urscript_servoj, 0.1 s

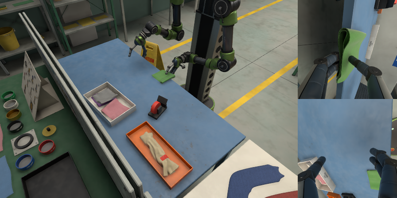R joints -6 -15 139 -13 -66 -163, 468 -205 122, 34 1 -94, -92 19 -34, 109, tips 0 -64 146, 12 62 147, -12 63 147. L joints -84 -22 101 -101 -89 -79, 334 14 7, 87 4 -50, 50 3 87, 4, tips 0 11 146, 12 -11 147, -12 -11 147. Torso joints 578. Base. Camera 1140 888 944, -40 -57 -72, -80 60 -3
servoj([-0.1084, -0.2533, 2.4212, -0.2260, -1.1471, -2.8416]) # right
rq_move(34) # right
set_thumb([0.000, -0.064, 0.146]) # right
set_index([0.012, 0.062, 0.147]) # right
set_middle([-0.012, 0.063, 0.147]) # right
servoj([-1.4588, -0.3918, 1.7710, -1.7557, -1.5470, -1.3702]) # left
rq_move(246) # left
set_thumb([0.000, 0.011, 0.146]) # left
set_index([0.012, -0.011, 0.147]) # left
set_middle([-0.012, -0.011, 0.147]) # left
set_torso([0.578])
set_base([0.000, 0.000, 0.0000])

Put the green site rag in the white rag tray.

set_index([0.012, 0.063, 0.147]) # right
servoj([-1.4634, -0.3927, 1.7724, -1.7545, -1.5512, -1.3719]) # left
rq_move(254) # left
set_thumb([0.000, 0.006, 0.145]) # left
set_index([0.012, -0.005, 0.147]) # left
set_middle([-0.012, -0.006, 0.147]) # left
